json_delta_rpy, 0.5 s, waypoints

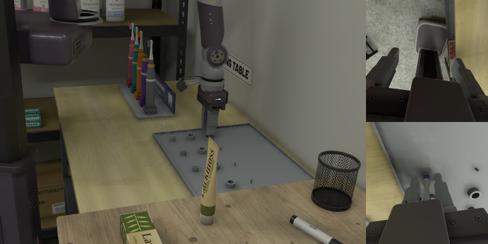R 129 -546 34, 0 0 -100, -93 -38 0, 27. L 334 102 327, 0 0 -100, 0 -100 0, 94. Base. Camera -1050 -503 549, 92 3 -39, 5 -100 5

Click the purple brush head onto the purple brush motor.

{"right": {"position": {"x": 0.5, "y": 0.2, "z": -7.7}, "rotation": {"roll": -0.3, "pitch": 0.0, "yaw": 0.0}}, "left": {"position": {"x": 0.1, "y": 0.5, "z": -0.2}}, "base": {"forward": 0.1, "left": 0.1, "turn_left": 0.0}}
